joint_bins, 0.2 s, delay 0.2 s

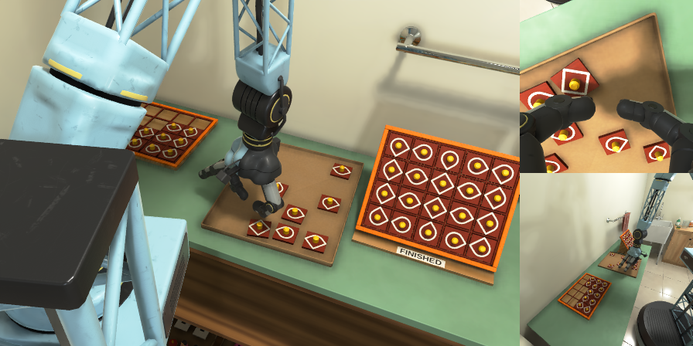R joints 33 36 6 135 6 8 -84, 467 -185 54, 6 6 -100, 64 76 8, 22, tips 0 -24 158, 30 125 157, 0 22 160, -30 125 157. Torso joints 538. Camera -283 -245 772, 76 4 -64, 9 -100 4

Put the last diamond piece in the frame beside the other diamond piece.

133 130 129 129 126 126 125 38 128 128 128 128 128 128 128 128 128 128 128 128 128
